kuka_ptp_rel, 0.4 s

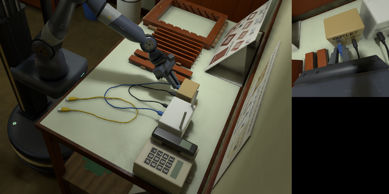R joints -15 35 83 -33 21 42, 672 116 53, 71 -1 -70, -1 -100 1, 14. Torso joints 324. Base. Camera 865 -737 923, -23 62 -75, 88 46 10

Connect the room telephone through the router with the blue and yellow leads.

PTP_REL {A1 0.28, A2 1.54, A3 -2.52, A4 1.85, A5 0.71, A6 -2.11}
GRIP(0.0)
